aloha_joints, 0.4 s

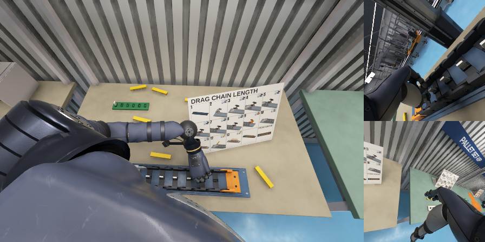R joints 79 98 -69 120 -98 65 -155, 441 -441 422, 0 0 -100, 100 0 0, 96, tips 15 -12 123, 21 106 124, 4 106 125, -13 107 122, -28 104 102. L joints 12 34 -53 104 80 -73 -112, 267 43 66, 10 -39 -92, 82 55 -15, 6, tips 15 -32 124, 16 -61 125, 7 -44 69, -10 -41 60, -22 -41 55. Torso joints 916. Base. Camera 107 36 752, 43 28 -86, 55 -84 0
[0.213, 0.597, -0.917, 1.816, 1.397, -1.267, -1.954, 0.06, 0.015, -0.032, 0.124, 0.016, -0.061, 0.125, 0.007, -0.044, 0.069, -0.010, -0.041, 0.060, -0.022, -0.041, 0.055, 1.384, 1.706, -1.198, 2.087, -1.714, 1.126, -2.708, 1.00, 0.015, -0.012, 0.123, 0.021, 0.106, 0.124, 0.004, 0.106, 0.125, -0.013, 0.107, 0.122, -0.028, 0.104, 0.102, 0.916, 0.000, 0.000, 0.000]

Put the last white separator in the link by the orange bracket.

[0.036, 0.880, -0.720, 1.932, 1.538, -1.092, -1.979, 0.07, 0.015, -0.032, 0.124, 0.015, -0.062, 0.125, 0.006, -0.044, 0.073, -0.010, -0.040, 0.065, -0.022, -0.040, 0.058, 1.383, 1.706, -1.199, 2.085, -1.713, 1.125, -2.710, 1.00, 0.015, -0.012, 0.123, 0.021, 0.106, 0.124, 0.004, 0.106, 0.125, -0.013, 0.107, 0.122, -0.028, 0.104, 0.102, 0.916, 0.000, 0.000, 0.000]
